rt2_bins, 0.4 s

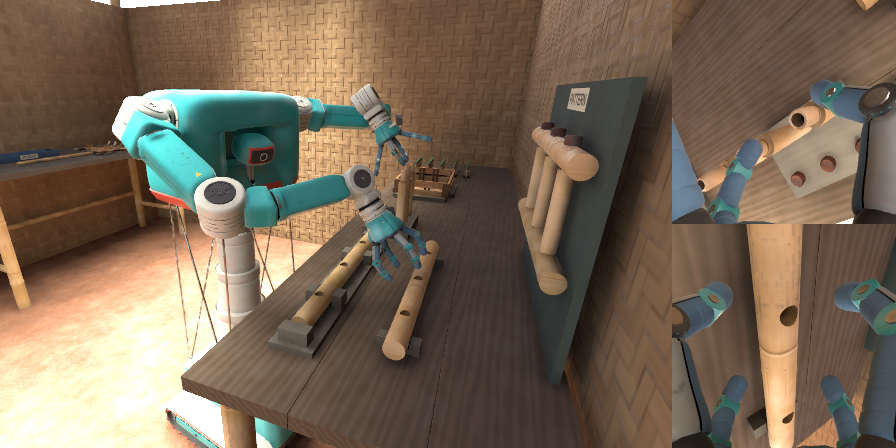R 609 -42 84, 58 11 -81, 69 -59 42, 88, tips 0 -51 123, 50 0 123, 0 50 123, -50 0 123. L 446 295 252, 57 16 -80, 26 -96 0, 51, tips 0 32 123, 96 0 108, 0 -32 123, -96 0 108. Base. Camera 878 -755 449, -51 79 -34, 84 55 2

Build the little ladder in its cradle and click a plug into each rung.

0 144 134 99 128 130 131 108 128 134 129 122 128 128 128 122 128 134 128 128 127 129 92 128 128 128 179 128 122 128 128 128 128 128 135 128 128 128 128 128 128 128
